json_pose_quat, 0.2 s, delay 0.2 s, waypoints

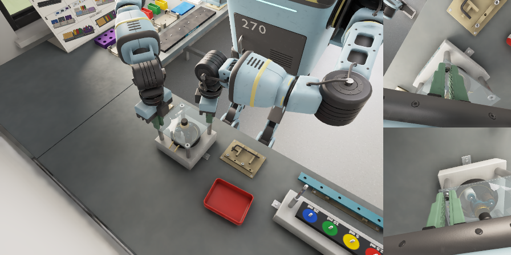R 551 -131 139, 0 -1 -100, -100 0 0, 9. L 433 -9 139, 0 0 -100, 91 41 0, 9. Base. Camera 872 272 781, -46 -38 -80, -60 80 -3
{"right": {"position": [0.551, -0.131, 0.139], "rotation": [0.001, 0.705, -0.709, 0.003], "gripper": 0.009}, "left": {"position": [0.433, -0.009, 0.139], "rotation": [0.000, -0.544, -0.839, -0.002], "gripper": 0.009}, "base": [0.000, 0.000, 0.000]}

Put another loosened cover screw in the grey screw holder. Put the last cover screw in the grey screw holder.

{"right": {"position": [0.552, -0.131, 0.140], "rotation": [0.001, 0.861, -0.509, 0.003], "gripper": 0.000}, "left": {"position": [0.434, -0.009, 0.139], "rotation": [-0.002, -0.321, -0.947, 0.000], "gripper": 0.000}, "base": [-0.001, 0.000, 0.000]}
